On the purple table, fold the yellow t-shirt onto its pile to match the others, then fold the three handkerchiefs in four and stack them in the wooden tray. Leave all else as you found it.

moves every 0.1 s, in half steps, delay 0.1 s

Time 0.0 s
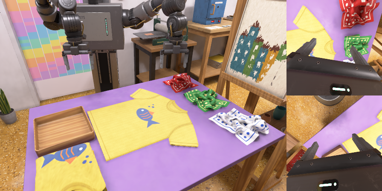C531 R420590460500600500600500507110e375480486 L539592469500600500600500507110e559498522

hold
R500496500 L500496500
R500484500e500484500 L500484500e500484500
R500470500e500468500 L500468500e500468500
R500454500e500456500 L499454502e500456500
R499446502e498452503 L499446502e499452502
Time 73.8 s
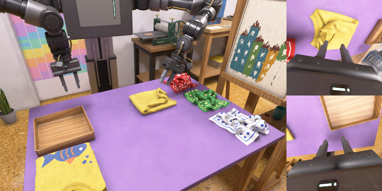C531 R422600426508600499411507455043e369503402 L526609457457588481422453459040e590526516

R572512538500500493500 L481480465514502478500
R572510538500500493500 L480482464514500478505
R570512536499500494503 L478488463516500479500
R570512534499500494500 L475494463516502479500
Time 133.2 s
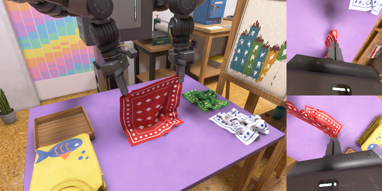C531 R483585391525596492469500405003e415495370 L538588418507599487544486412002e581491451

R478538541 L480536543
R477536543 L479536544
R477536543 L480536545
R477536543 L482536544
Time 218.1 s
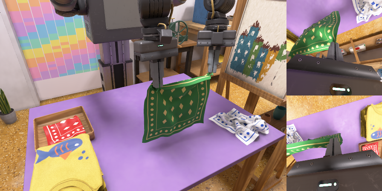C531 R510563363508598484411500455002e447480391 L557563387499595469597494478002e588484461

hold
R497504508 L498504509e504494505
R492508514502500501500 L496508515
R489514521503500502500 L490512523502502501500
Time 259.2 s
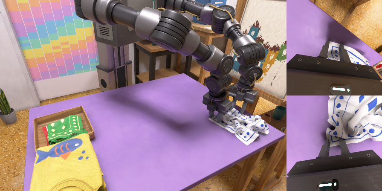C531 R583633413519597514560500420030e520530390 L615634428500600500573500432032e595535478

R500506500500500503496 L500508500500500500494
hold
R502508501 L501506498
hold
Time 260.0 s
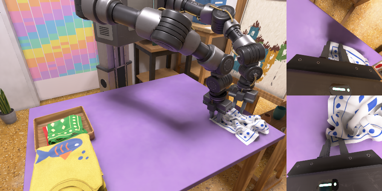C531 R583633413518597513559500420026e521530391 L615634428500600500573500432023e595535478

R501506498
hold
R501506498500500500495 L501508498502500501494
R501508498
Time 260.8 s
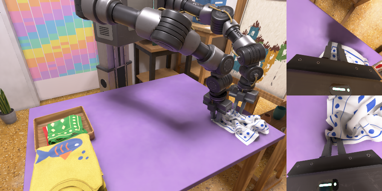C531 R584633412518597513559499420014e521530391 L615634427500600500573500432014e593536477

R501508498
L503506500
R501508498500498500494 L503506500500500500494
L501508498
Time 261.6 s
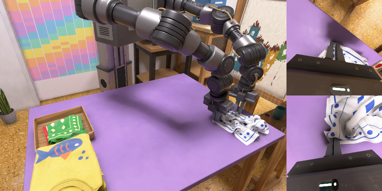C531 R584633412519597513560500420002e521530391 L615634427500600500573499432008e594536477

R500508500500500500497 L502506501502500501497
hold
L500508500501500498497
hold
hold
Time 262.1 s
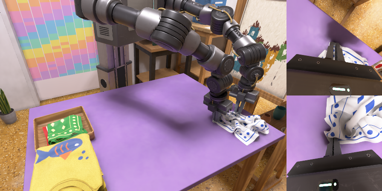C531 R584633412519597513560499420002e521530391 L615634427501600500573499432007e593536477

hold
R500502500 L499502502
R500498500 L500496503
R500490500 L502488501
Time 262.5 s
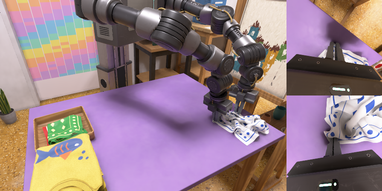C531 R584633412519597513560500420001e521530391 L615634427501600500573499432006e594535477

R500482500 L502482501500500500497
R500478500 L500482503
R500478500 L500478500
R500482500 L500480500500500500497
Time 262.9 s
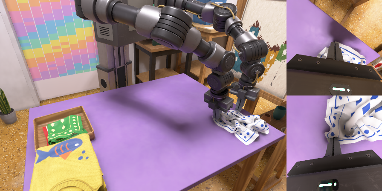C531 R584629412519597513560500420001e520527389 L616629427501600500573499432002e596532479

R500488500 L499486502
R500494500 L500492500
hold
hold
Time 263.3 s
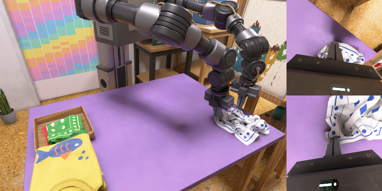C531 R584627412519597513560500420001e520526389 L616627427501600500573499432002e597530479

hold
hold
R498490499 L500490500
R496480495 L500480500
R496466489497500500500 L501466498498500499500
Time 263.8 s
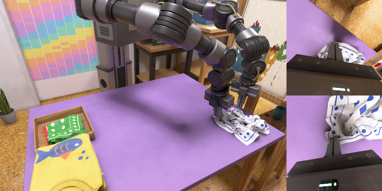C531 R584625411519597513560499420001e520524388 L616625427501600500573499432002e598529480

R491458488496500499500 L500456500496500499500
R489444484496500499500 L500442500496500499500
R486436482496500499500 L500436500496500499500
R485430481493498500500 L501430498494502498500
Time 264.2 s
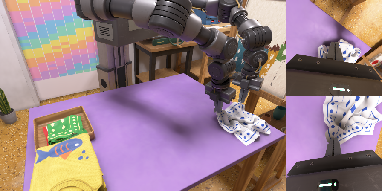C531 R582616409519598511559497420001e518518385 L616616427502600497573497432002e601523483

R482430481493498500500 L500430500
R482430481496498499500 L499430502497500498500
R479432481497496500500 L496432502497500498500
R476432482497496500500 L492432504e511450519
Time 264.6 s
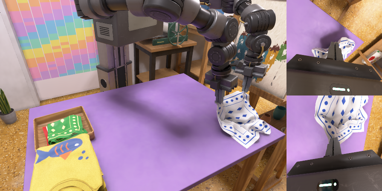C531 R579602405520598507561493421001e514507381 L616602427503600494573493432002e606514487

R475432481497494500500 L488432506498500499500e506446515
R475432481496494502500 L484432511500500497500e502438514
R472434481496494502500 L480434513e501436518
R471434482497494500500 L478434516498500499500
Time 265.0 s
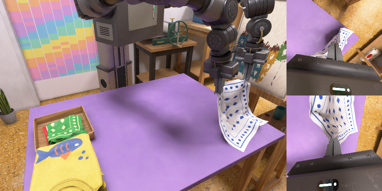C531 R574588401519598505564492423001e508496377 L613588428505600493573491432002e607502491

R471436482497494500500 L476436515498500499500e500446520
R471438485497494500500 L475438516e493440515
R471442488499492502500 L474442518503498500500e491442515
R467442490499492502500 L469442521e489442517
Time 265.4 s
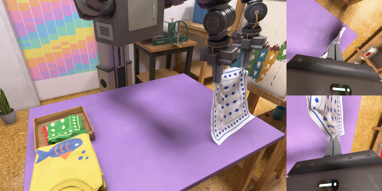C531 R567575397519598504567490427001e500486375 L608575431506600492573490432002e607490495

R466444494498492503500 L465444523502498501500e488442519
R464444498499492504500 L461444528502498501500
R463448502500490503500 L458448531502496501500e489450521
R466454502500492503500 L460454530e484448521
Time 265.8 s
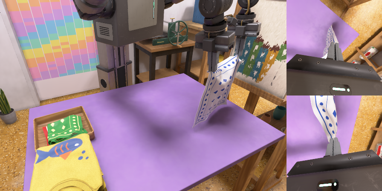C531 R560563396517598505572491431001e493477374 L601563436506600493574491433002e605479499

R470464502500494503500 L463462525503498500500
R479474501499496502500 L473474519
R484482501499496502500 L482484514
R494490501 L492490507
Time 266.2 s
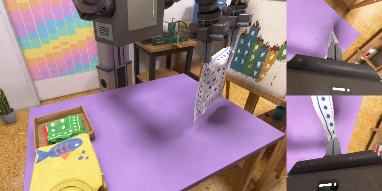C531 R555556396516599505575491434001e487472373 L594556441507600495575491434002e602470503

hold
hold
hold
hold
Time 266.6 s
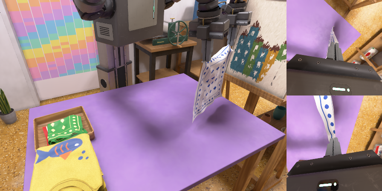C531 R554555396515599505575492434001e487471373 L593555442506600495575492434002e602469503

hold
B500500496
B497500484
B493500467
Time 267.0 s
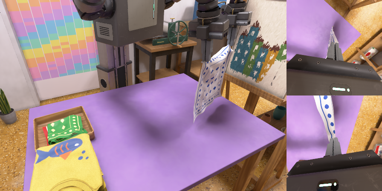C531 R554555396515599505575492434001e486471373 L593555441506600495574492434002e602469503

R494498498 L494498498 B489500451
R488498499 L490496497 B487501440
R491498498 B484501431
L496498499 B484501430
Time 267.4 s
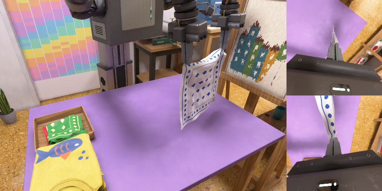C531 R533555389516599503564492424001e466471375 L578555427505600494564492424002e598469490

B485501432
B487501440
B489501451
B492500467
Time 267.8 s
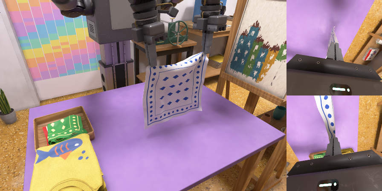C531 R502555384516599499547492412001e431471386 L555555413504600493547492412002e585469467

L504502501 B496500484
R506500502 L508502503
hold
hold
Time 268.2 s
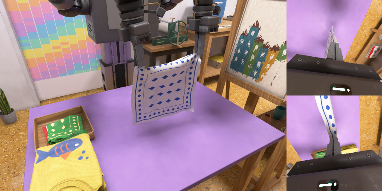C531 R498555384516599499545491411001e427471388 L552555411504600493545492411002e584470465

hold
L496498499
hold
hold
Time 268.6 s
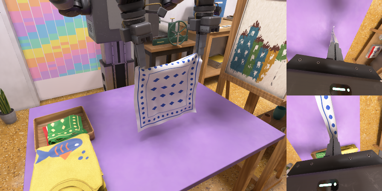C531 R499555384516599499545492411001e427471388 L552555411504600493545492411002e584470465

R503500500
hold
hold
hold
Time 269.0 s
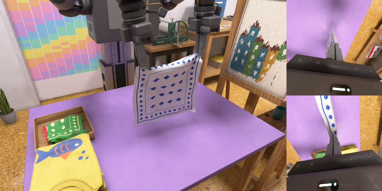C531 R499555384516599499545492411001e427471388 L552555411504600493545492411002e584470465

hold
hold
hold
hold
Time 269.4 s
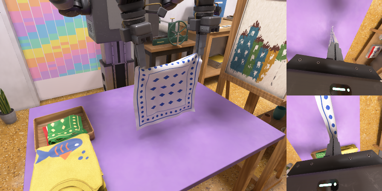C531 R499555384516599499545492411001e427471388 L552555411504600493545492411002e584470465

R495500509 L497500510
R489500521502500501500 L491500521502500501500
R482498534503500502500 L488498536503500502500
R479498544504500505500 L483498548506500502500
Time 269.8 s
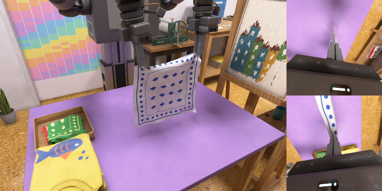C531 R497555387515599500545493411001e427471388 L551555414503600493545492411002e585469466

R473500555504500505500 L478500559506500502500
R468502564505500506500 L475502569508500503500
R465502569505500506500 L472502572508500503500
R464504570507500508500 L470504572508500503500e511492516
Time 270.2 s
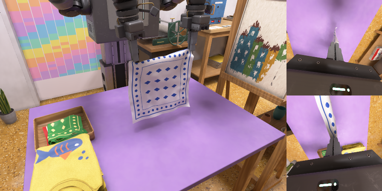C531 R492556399512599502545497411001e424470388 L546556427502600497545497411002e588469469

R465506569508500506500 L469506570509500505500
R466510567511500506500e492498501 L466510570511500506500
R466514567514500505500e494502498 L465514569512500507500
R467518566512502507500e499508494 L469518567514500505500
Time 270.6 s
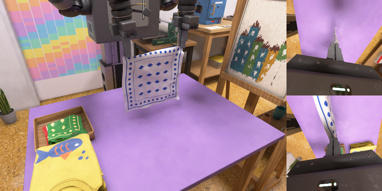C531 R484557413508599508545503411001e423469389 L540557441498600503545503411002e590468471

R471520558512500507500e500512493 L473520558512500507500
R476518547511500506500 L478518549511502506500
R482514537508500503500 L484514538508500503500
R486510525506500502500 L486510527506500502500
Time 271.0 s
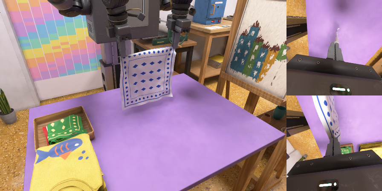C531 R479561424504599515545512411001e423471388 L534561452495599511545512411002e591471470

R492506514 L492506514
hold
hold
hold
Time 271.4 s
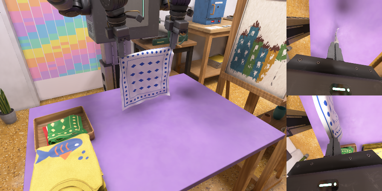C531 R477562426503598517545514412001e423472387 L533562455494599512545514412002e591472470

hold
hold
R499500502
hold
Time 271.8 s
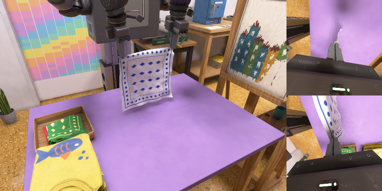C531 R477562427503598517545514412001e423472387 L533562455494599512545514412002e591472470

hold
hold
R502504494 L502504494
R505510486497500500500 L507510488
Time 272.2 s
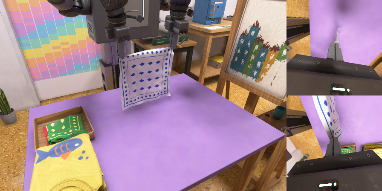C531 R477562427503598517545514412001e423472387 L533562455494599512545514412002e591472470

R510516477 L511516479498500499500
R516520469497500500500 L515520471
R519528462497500498500 L520526465496500499500
R520532457497500498500 L523532457496500499500
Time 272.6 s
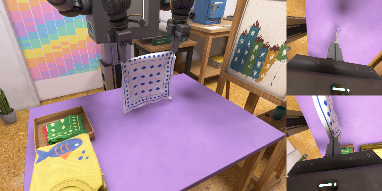C531 R480566422503599516545513412001e424474386 L535566450494599512545513412002e591475468

R520536455496500499500 L524536455494500498500
R520536455496500499500e516522492 L521538456
R521538456494502498500e512520491 L521538456494500498500
R521538456 L523538457
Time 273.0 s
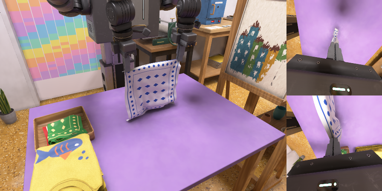C531 R485574411505599513545509411001e427481383 L541574439495600508545509411002e592482465

R522538459497500498500 L522538459497500498500e494522485
R522540459495500496500 L520540457497500498500
R520540457494500498500 L520540457495500496500
R518540456 L520540457494500498500
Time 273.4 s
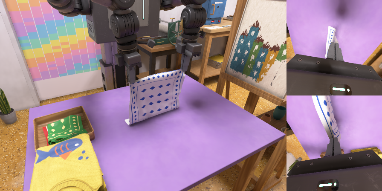C531 R489582404506599510545506411001e430486382 L545582432497600506545507411002e591486462

R520538457497500498500 L522538459494500498500
R522538459495500496500 L522540459
R520538457 L521538456497500498500
R521538456496500499500 L521538456
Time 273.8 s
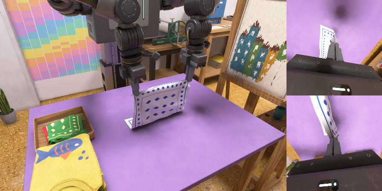C531 R493590395508599508545504411001e433493381 L549590423498600504545504411002e591493459

R521538456 L523536457497500498500
R521538456 L523538457
R521536456497500498500 L521538456496500499500e487524485
R520536457 L520536457e482520484
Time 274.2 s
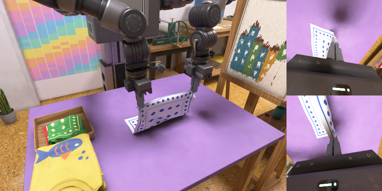C531 R498598385508599507546502411001e437499380 L554598414499600502546503411002e588499456

R519532462 L518530463e485520486
R514528468498502499500 L516526469498500499500
R511518476 L514518475
R508514483497500500500 L508514483
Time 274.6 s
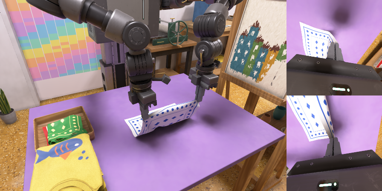C531 R502605377509599506545501411001e442505380 L558605406499600501545501411002e585504452

R505506491 L505506491498500499500
hold
hold
hold
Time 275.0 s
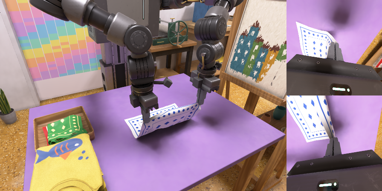C531 R502605376509600505545500411001e443505381 L559606405500600500545500411002e584505452

hold
R498502506 L497502508
R495504514 L493504512
R491506521503500500500 L490506520502500501500
R486508527504500501500 L486508527503500502500
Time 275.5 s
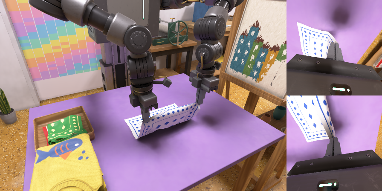C531 R502606377509600505545500411001e443506380 L558606406500600500545500411002e585505452

R484514533 L483514535505500504500
R482518539503500502500 L482518539506502502500
R481520541506500502500 L482520539506502502500
R480522540506502502500e496512499 L482522539
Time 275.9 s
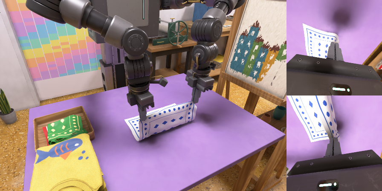C531 R499608384508599507545503411001e440507380 L555609412498600503545504411002e587507453

R482524537506500502500 L481524538505500504500
R482526537505500504500 L482526537506500502500
R485530536505500504500 L482530537506500502500
R483532535506500502500 L483532535506500502500e501520498
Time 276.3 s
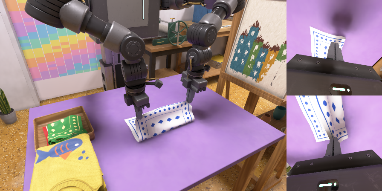C531 R495613392506599511545507411001e439510379 L551613420497600506545507411002e588511454

R484532533506500502500 L484532533505500504500e503518500
R483530535 L483530535505500504500
R483530535503500502500 L483530535
R482530534505500504500 L483530535504500501500
